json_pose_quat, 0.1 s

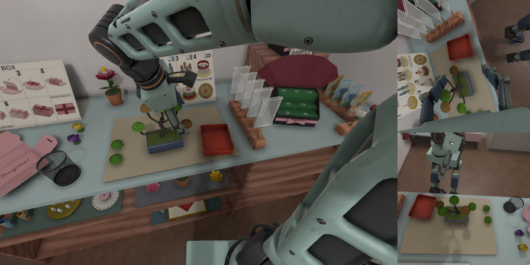R 397 183 283, 37 -26 -89, -93 -16 -34, 100. Camera 1 134 618, 70 -1 -72, -1 -100 0
{"arm": {"position": [0.397, 0.183, 0.283], "rotation": [0.025, -0.727, 0.646, -0.231], "gripper": 0.100}}

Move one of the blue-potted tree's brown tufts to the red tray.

{"arm": {"position": [0.409, 0.183, 0.284], "rotation": [0.042, -0.682, 0.703, -0.198]}}
